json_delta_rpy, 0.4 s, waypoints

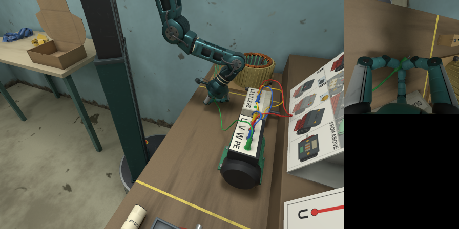R 310 -84 783, 7 45 -89, 87 41 28, 9, tips 0 -15 135, 8 5 133, -13 7 136. Base. Camera 14 -813 1355, 9 75 -65, 99 -16 -5

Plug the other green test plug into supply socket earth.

{"arm": {"position": {"x": 19.9, "y": -22.4, "z": 38.9}, "rotation": {"roll": -18.2, "pitch": -12.6, "yaw": 3.2}, "grip": 0.00, "thumb": {"thumb_x": 0.0, "thumb_y": 4.4, "thumb_z": -3.1}, "index": {"index_x": -0.5, "index_y": -0.7, "index_z": 0.6}, "middle": {"middle_x": 8.1, "middle_y": -6.1, "middle_z": -6.0}}}
